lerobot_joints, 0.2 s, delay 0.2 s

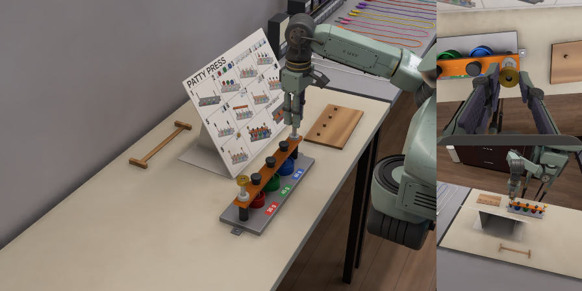R joints 92 106 -68 102 -69 107 -159, 581 -280 1012, 0 0 -100, -9 -100 0, 27. Torso joints 609. Base. Camera 109 853 1756, 44 -70 -56, -86 -51 -4
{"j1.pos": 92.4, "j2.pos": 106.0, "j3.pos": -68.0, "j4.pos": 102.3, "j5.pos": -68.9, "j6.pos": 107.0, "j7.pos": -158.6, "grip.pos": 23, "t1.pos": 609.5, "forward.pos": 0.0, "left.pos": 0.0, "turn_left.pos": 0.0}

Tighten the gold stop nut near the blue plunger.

{"j1.pos": 94.6, "j2.pos": 112.0, "j3.pos": -72.3, "j4.pos": 102.6, "j5.pos": -64.4, "j6.pos": 101.2, "j7.pos": -111.5, "grip.pos": 20, "t1.pos": 609.2, "forward.pos": 0.0, "left.pos": 0.1, "turn_left.pos": 0.0}
